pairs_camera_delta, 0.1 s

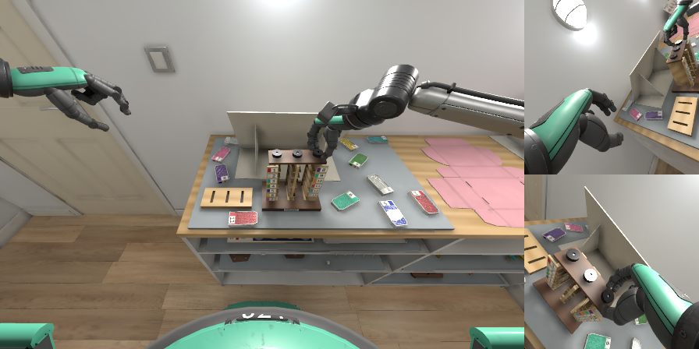R 158 -66 484, 0 68 73, -33 -69 64, 33, tips 15 23 124, 24 71 125, 7 71 125, -10 40 64, -22 39 58. L -341 -131 399, 22 44 87, -61 76 -23, 42, tips 15 -18 125, 24 -76 126, 6 -76 125, -10 -40 66, -21 -39 60. Base. Head 0 45. Camera 541, 0 -68 -74

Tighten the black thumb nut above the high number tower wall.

R: position x=+0 y=-3 z=+0 rotation rx=+0.5 ry=-17.1 rz=-17.9 grip=+1 thumb thumb_x=+0 thumb_y=+0 thumb_z=+0 index index_x=+0 index_y=+0 index_z=+0 middle middle_x=+0 middle_y=+0 middle_z=+0 ring ring_x=+0 ring_y=+0 ring_z=+1 little little_x=+0 little_y=+0 little_z=+1 | L: position x=-1 y=+0 z=+1 grip=+1 thumb thumb_x=+0 thumb_y=+1 thumb_z=+0 middle middle_x=+0 middle_y=+1 middle_z=+0 ring ring_x=+0 ring_y=+0 ring_z=+0 little little_x=+0 little_y=+0 little_z=+0 | base forward=+0 left=+0 turn_left=+0.0
